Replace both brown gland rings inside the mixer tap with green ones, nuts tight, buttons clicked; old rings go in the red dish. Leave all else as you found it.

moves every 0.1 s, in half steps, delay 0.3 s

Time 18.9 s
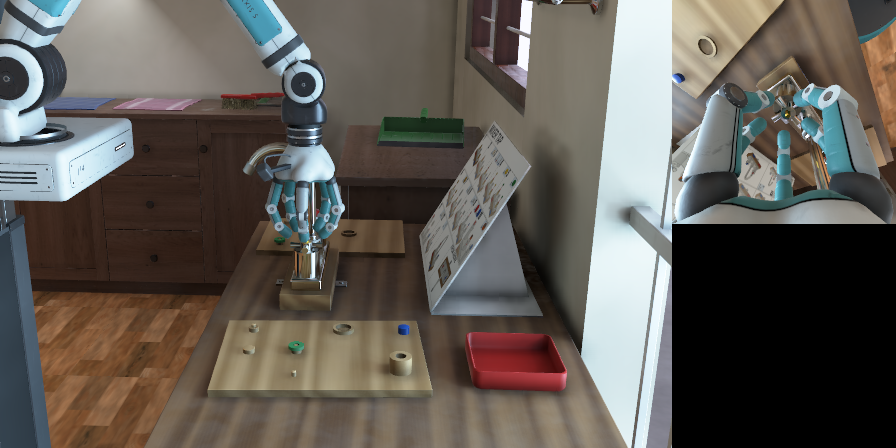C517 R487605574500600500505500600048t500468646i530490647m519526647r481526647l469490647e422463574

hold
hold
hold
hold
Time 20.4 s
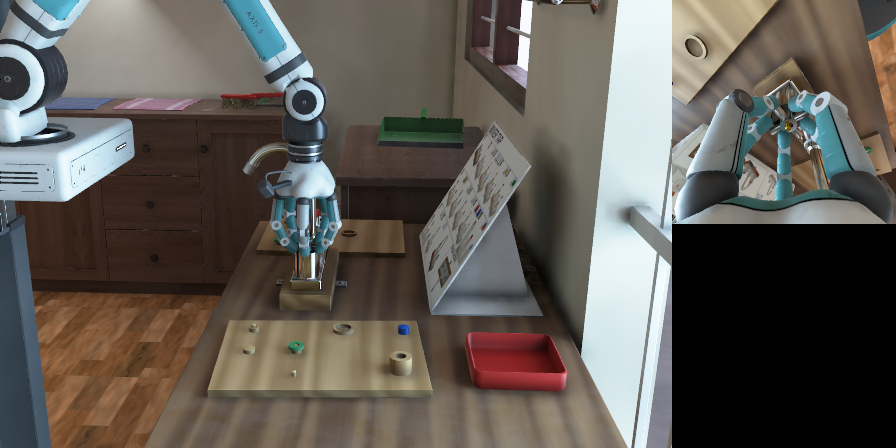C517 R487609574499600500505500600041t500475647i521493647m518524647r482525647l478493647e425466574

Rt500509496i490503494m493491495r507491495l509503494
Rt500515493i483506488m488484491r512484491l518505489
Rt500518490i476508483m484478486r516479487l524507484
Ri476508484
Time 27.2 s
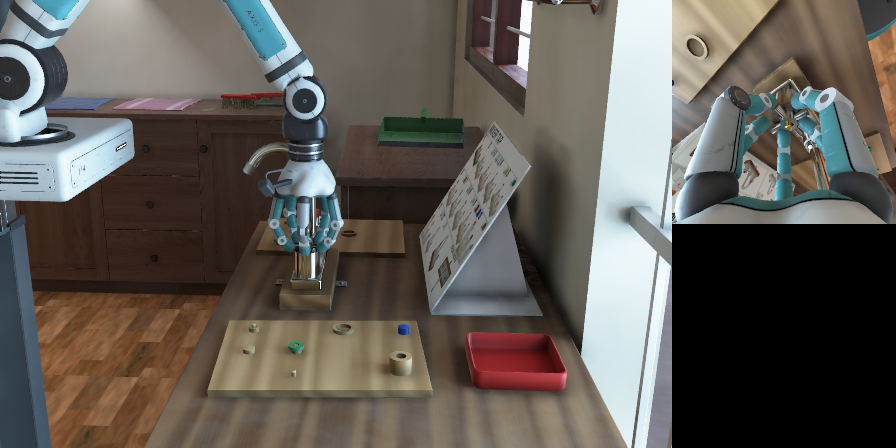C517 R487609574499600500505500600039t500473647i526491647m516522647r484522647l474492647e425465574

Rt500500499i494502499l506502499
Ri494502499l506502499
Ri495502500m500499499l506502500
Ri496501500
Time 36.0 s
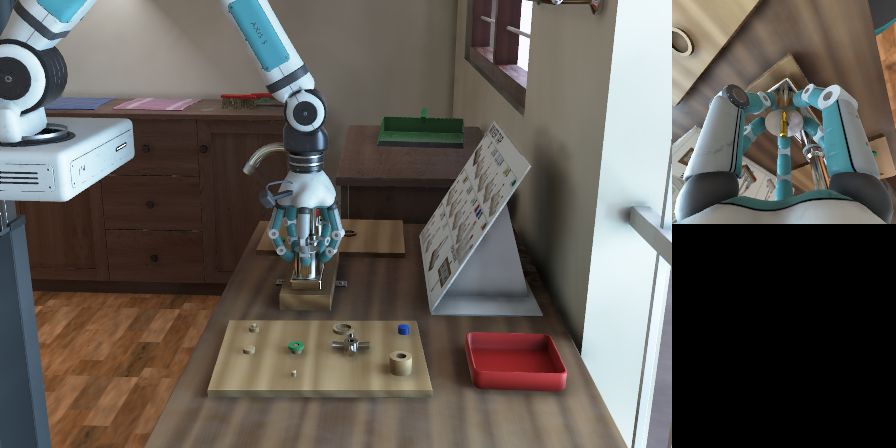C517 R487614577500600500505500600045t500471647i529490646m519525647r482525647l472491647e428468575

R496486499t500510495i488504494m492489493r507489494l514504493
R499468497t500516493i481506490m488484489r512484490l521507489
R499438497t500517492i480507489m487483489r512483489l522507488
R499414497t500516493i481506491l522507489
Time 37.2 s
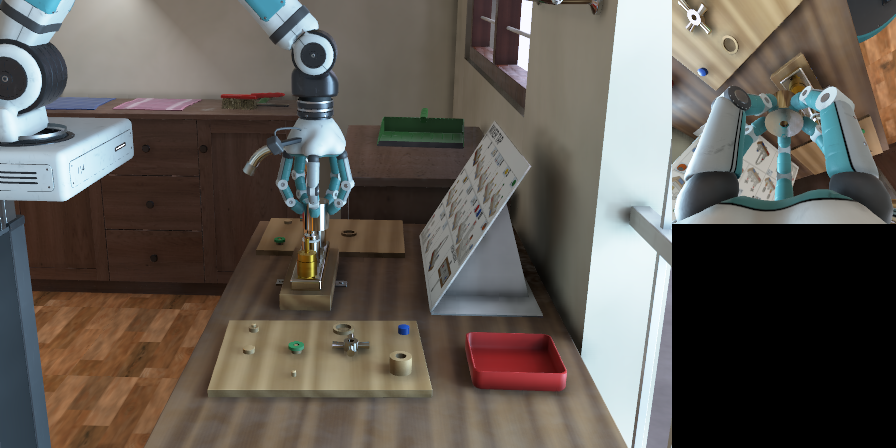C517 R493592568500600500505500600039t500473646i526491646m516522646r484522646l474492646e416460572

R547552425
R546556427
R546558429
R542560432
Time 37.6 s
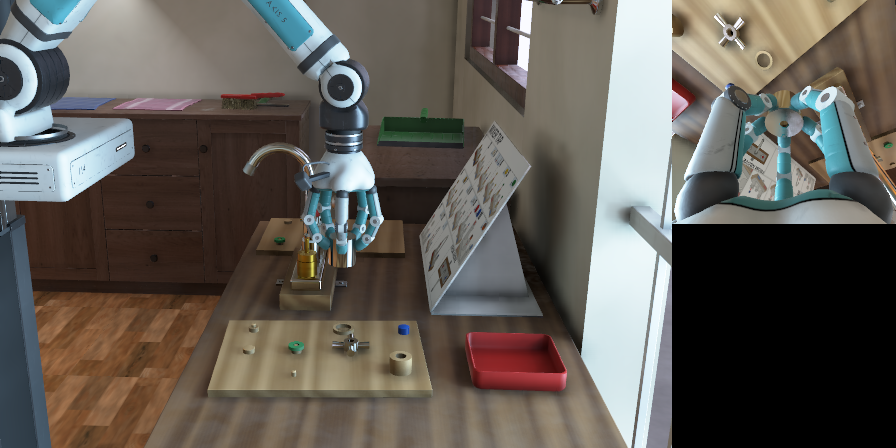C517 R504602552499600501505499600039t500473646i526491646m516522646r484522646l474492646e429469564

R534560444499502497500
R525558458
R514544477
R503526492m487484490r510483490l522505489
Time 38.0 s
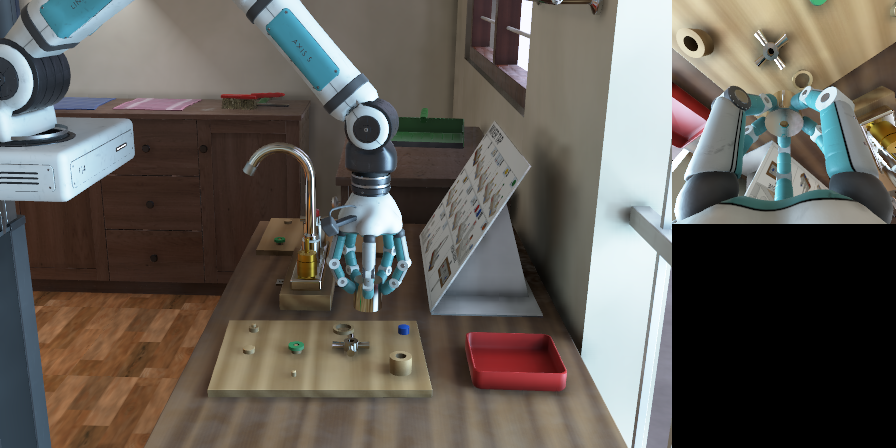C517 R514615537499600501505499600039t500473646i526491646m516522646r484522646l474492646e440482556

R497510501
hold
hold
hold
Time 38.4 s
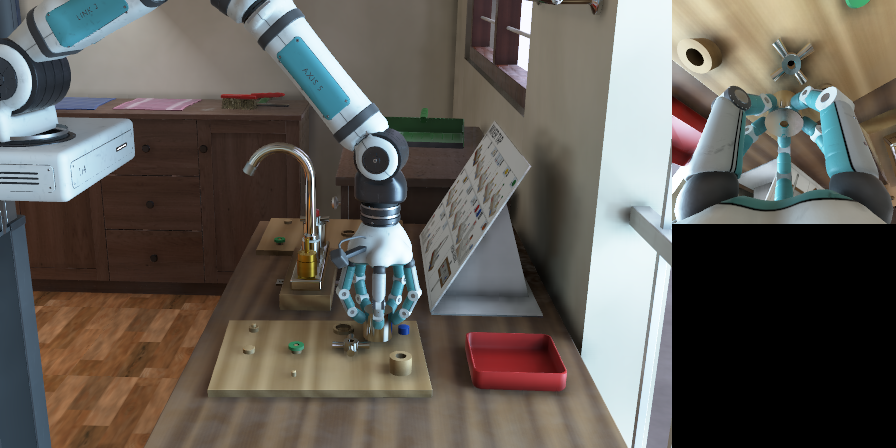C517 R516624532500600500506500600039t500473646i526491646m516522646r484522646l474492646e445491552

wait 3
R497498501
hold
Ri481505491m489484491r511483490l522505489
hold
hold
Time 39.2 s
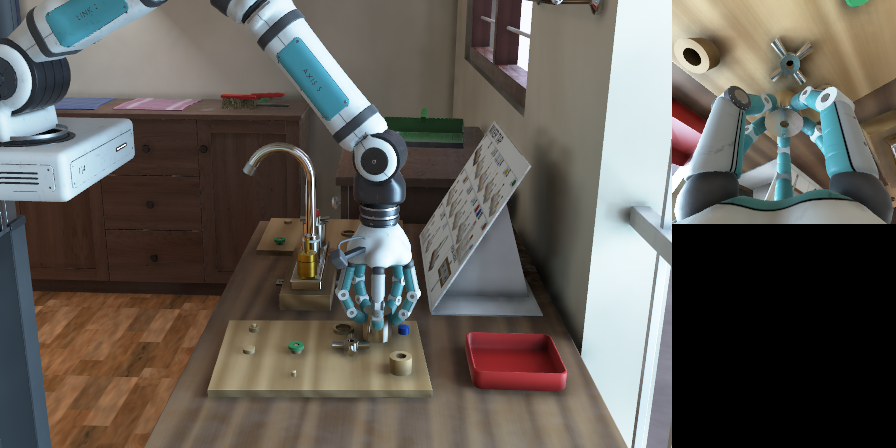C517 R516624533500600500506500600039t500473646i526491646m516522646r484522646l474492646e445491553

Rt500508497i490503496m494492496r506491496l511503495
Rt500501500i500501500m499500500r500499500l501500500
R498498499500498500500t500499500i501500500m500501500r499500500l499500500
Rr500501500
Rt500499499i500500499m500500499r500500499l500500499
R498494499i501500499m501501499r500501499l500500499
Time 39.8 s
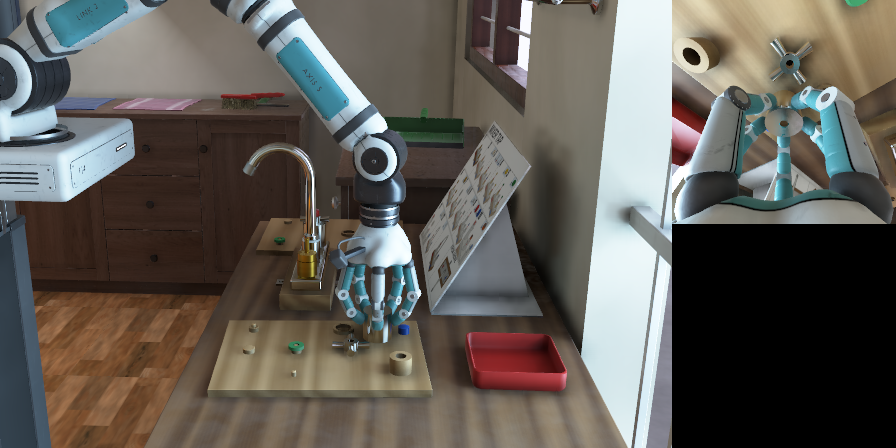C517 R516624533500600500506500600041t500471647i527491646m517523646r483523647l473491647e445491553

R498476499500508500500t500497499i503499499m502502499r498502499l498499499
R497456503500516500500t500497500i503499500m502503500l497499500
R485446518500526500500t500498500i502499500m501501500l498499500
R472448537500534500500i500500501m501501501r499501501l498499501
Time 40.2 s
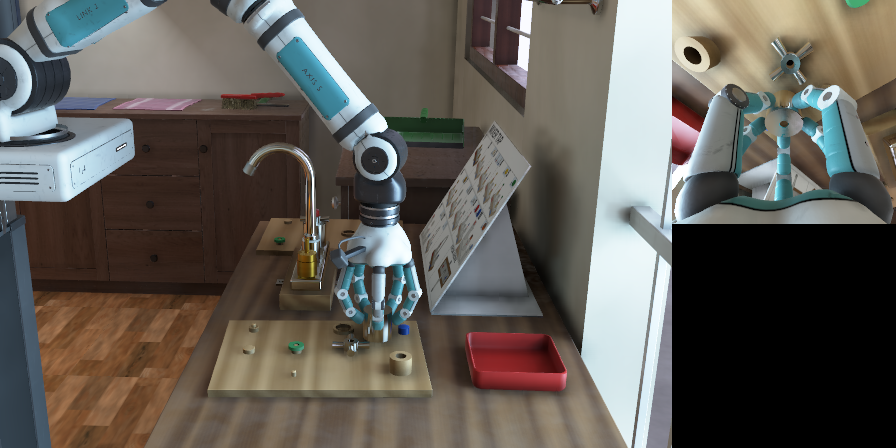C517 R516624533500600500506500600044t500470646i529491646m517524646r483524646l472491646e445491553

R464454549500538500500i500500501
R463460553500538500500r500501501
R462464555500538500500i501500500
R460468556502538501500
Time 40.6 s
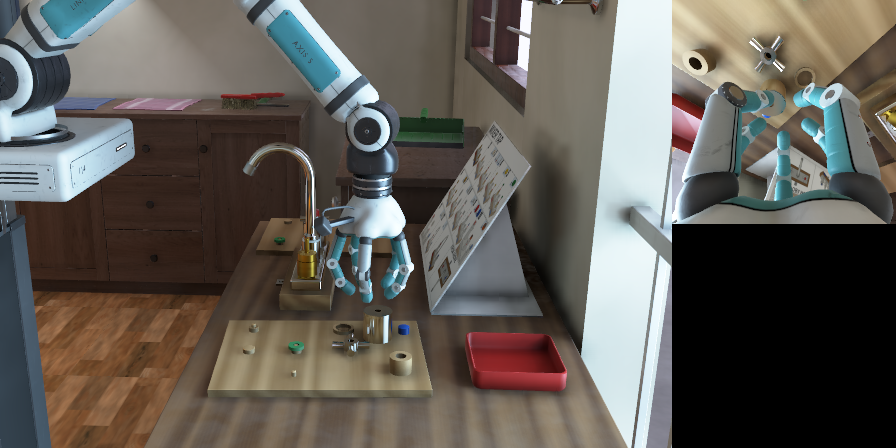C517 R513613538500600500526500596049t500468646i531490646m519526646r481526646l469490647e440483556

R459470558502538501500
R459472558500536500500
R459472558500536500500
R457474557502538501500
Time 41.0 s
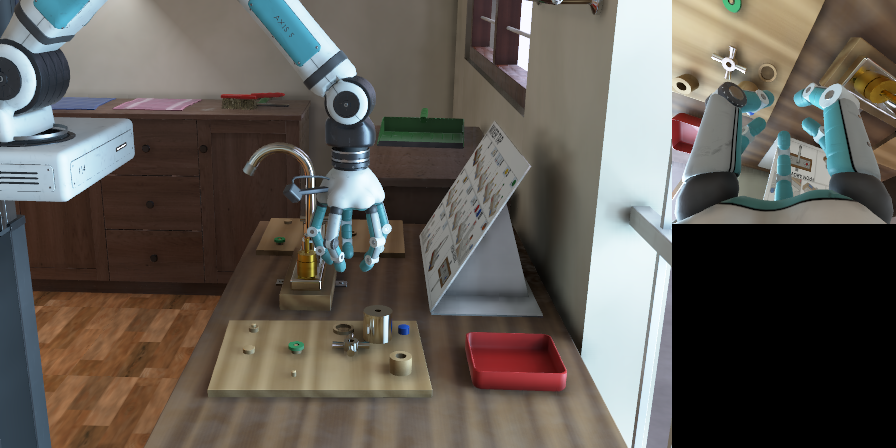C517 R505606550501600500553500585049t500468646i531490646m519527647r481527647l469490647e433473562

R457478557502538501500
R456480559501538503500
R458486560501538503500
R460498556500538500500
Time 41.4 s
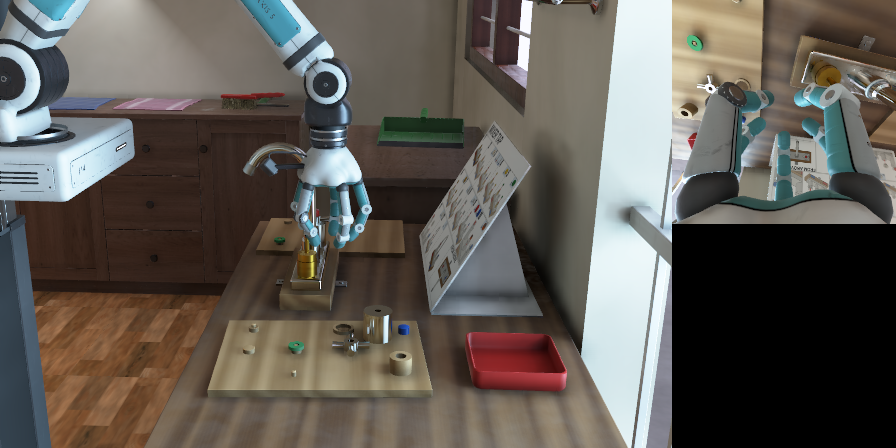C517 R496600563501600500574500567050t500468646i531490646m519527647r481527647l469490647e425466568

R472528537500536500500
R486554516502536501500
R495562502502538501500
R498552499501536498500
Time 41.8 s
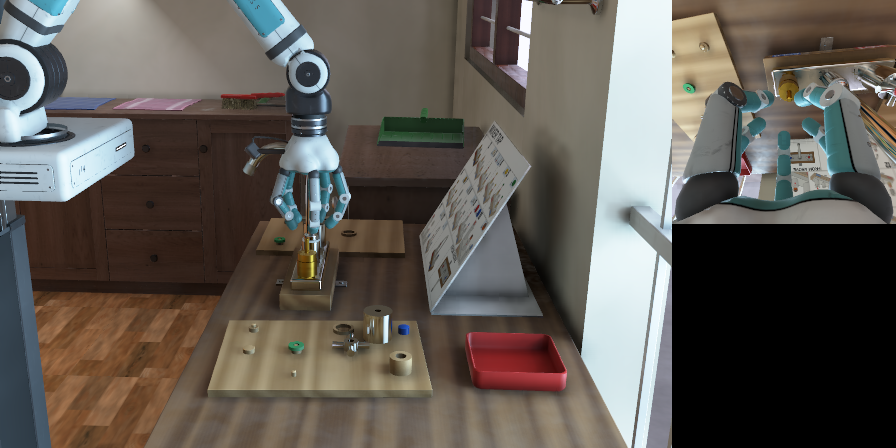C517 R488599576500600499590500544049t500468646i532490646m519527647r481527647l469490647e419461574

R498538499501522498500
R496524499
R497512497
R499502497500500500500
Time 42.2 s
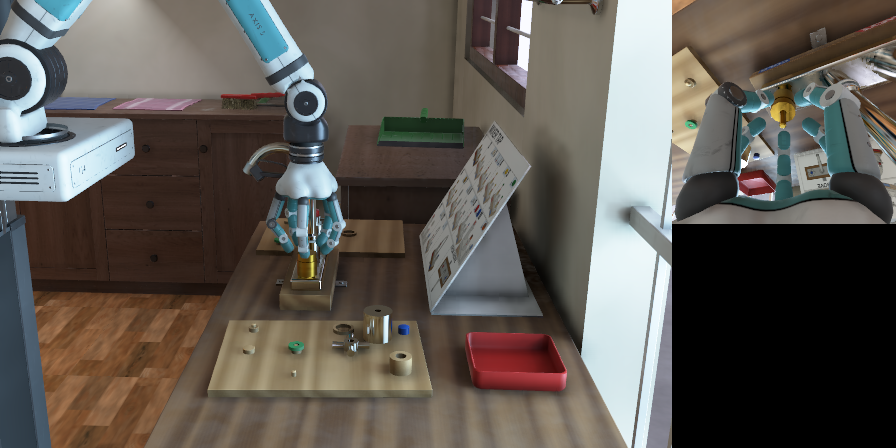C517 R487612577500600499598500519049t500468646i532490646m519527647r481527647l469490647e426466575

hold
hold
hold
Rt500502501i497501501m498497500r502497500l504502500
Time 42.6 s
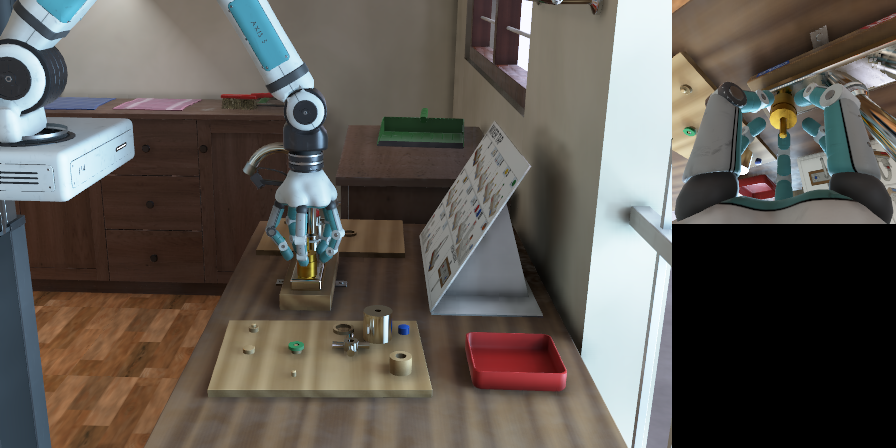C517 R487614577500600500598500518049t500468646i532490646m519527647r481527647l469490647e428468575

Rt500504501i496501501m497496500r503496500l506502500
Rt500504500i496501500r503496500
Rt500506500i494502500m497496500r503496500l506502500
R498498499500498500500t500506500i494502500m497496500r503496500l506502500
Rt500505500m497496500r503496500l506502500
Rt500506500i494502500m497496500r503495500l502500500
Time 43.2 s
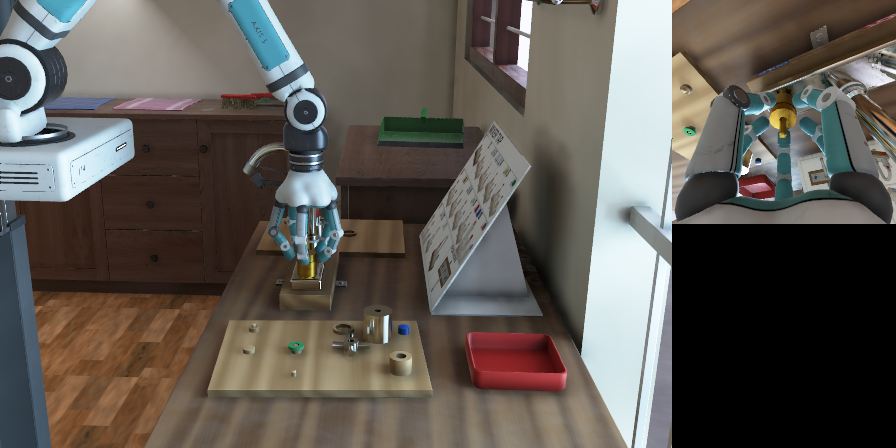C517 R487614577500600500598500518041t500471647i528491647m517523647r483523647l474492647e428468575

R497498497500492500500t500506500i494502500m497496500r503495500l501500499
R498500499500456500500t500501500i494502500m497496500r503495500
R498500499500416500500t500503499i497500499m499499499r502498499l504501498
R499500497500396500500t500507496i491501495m496493496r507493495l511505495
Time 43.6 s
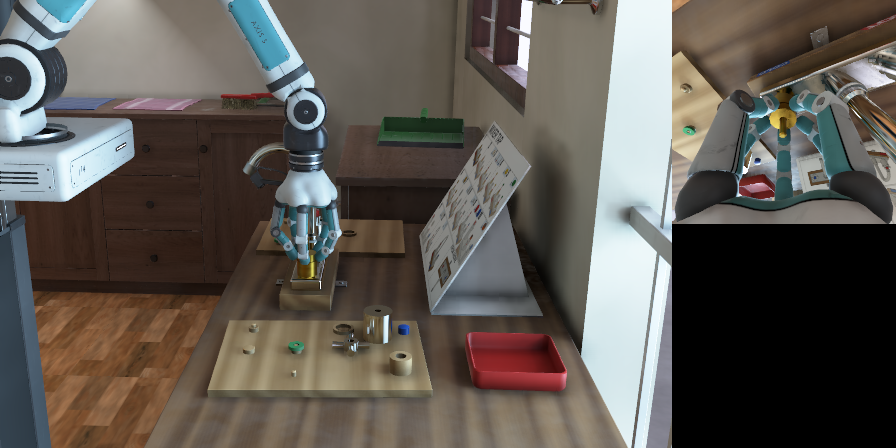C517 R487614577500600499598500519030t500477647i522493647m514519647r486519647l477492648e428468575

R499498497500392500500t500513493i485503491m492489492r512488490l518508491
R499498497502392501500t500516492i481505489m489485490r514484488l521508489
R498498499502392501500i481504489r513485489
R498496499501392498500t500514493m489487491l519507490
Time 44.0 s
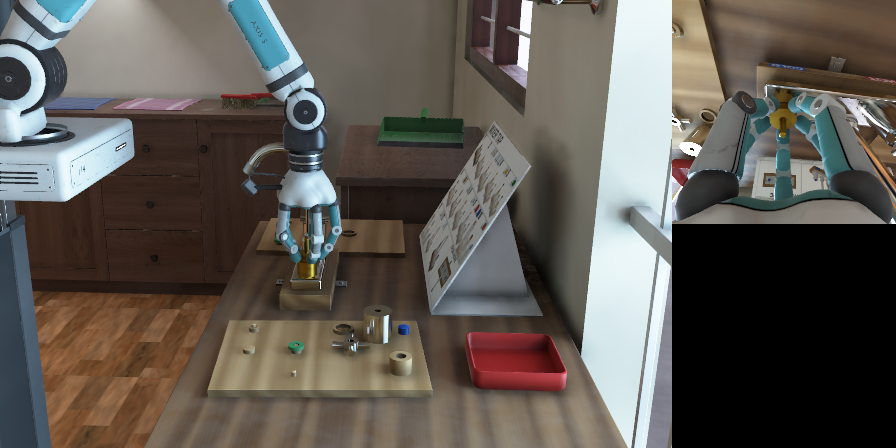C517 R487614577500600499570501572028t500478647i520494647m513517646r486517647l478492647e428468575

R498496499501392498500
R500496500500392500500
R500496500500392500500
R498496499500392500500
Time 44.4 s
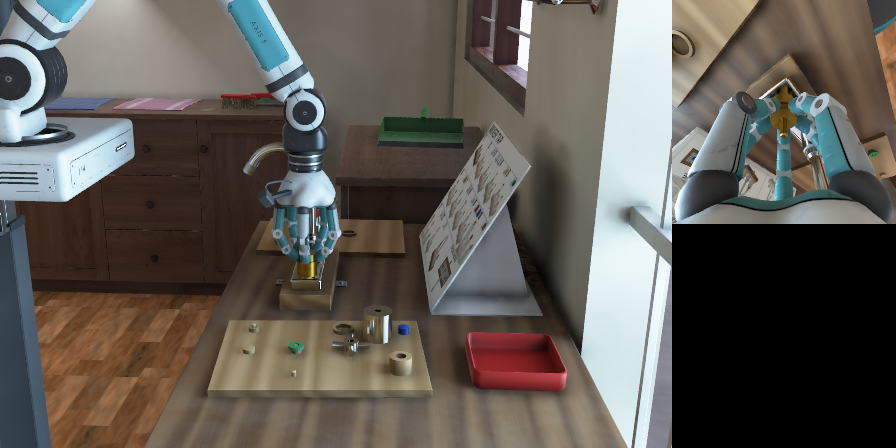C517 R487614577500600500497500600026t500479647i520495647m513516646r487517647l478493647e428468575

R498496499500392500500
R497496501500392500500
R497496501500400500500i480503489m488487491
R497496501500436500500
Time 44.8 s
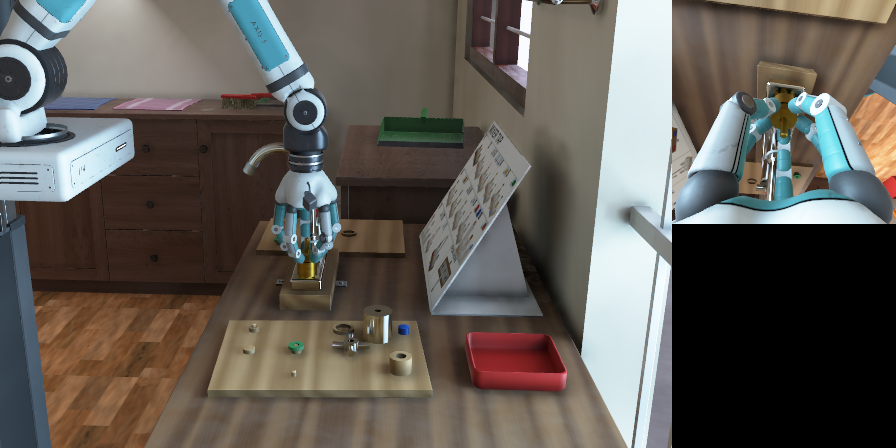C517 R487614577500600500427500568026t500479647i520495647m513516646r488517647l479493647e428468575

hold
R498496499502496501500
hold
hold
